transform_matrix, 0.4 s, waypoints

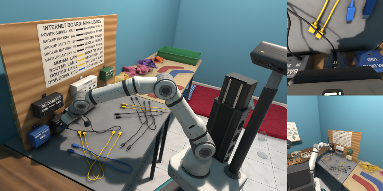R 579 -485 819, 22 -47 -85, 90 44 0, 11. Base. Camera 833 341 1457, -61 -64 -47, -76 64 10
matrix: -0.374 0.900 0.224 0.579 0.768 0.436 -0.469 -0.485 -0.520 -0.003 -0.854 0.819; gripper: 0.011
base: 0.000 0.000 0.000

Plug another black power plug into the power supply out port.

matrix: -0.370 0.899 0.235 0.581 0.759 0.438 -0.481 -0.489 -0.535 0.000 -0.845 0.819; gripper: 0.000
